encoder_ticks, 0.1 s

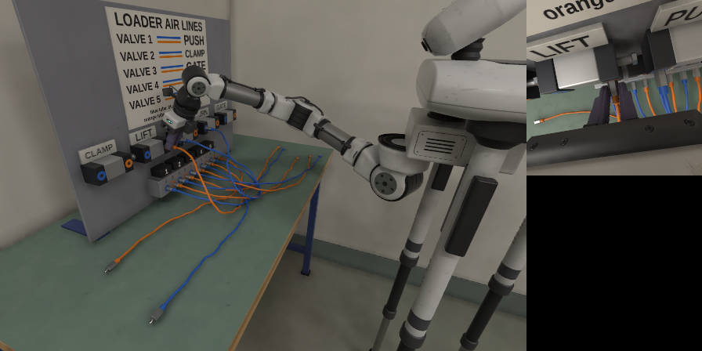R joints 28 106 -74 79 80 -90 51, 889 134 208, 49 1 -87, 2 -100 0, 14. Torso joints 558. Base. Camera 304 758 503, 36 -82 -44, -91 -41 2
2365,3249,1205,2952,2953,1024,2625,14,558,0,0,2048

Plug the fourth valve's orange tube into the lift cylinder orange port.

2369,3249,1207,2960,2951,1025,2628,0,558,0,0,2048
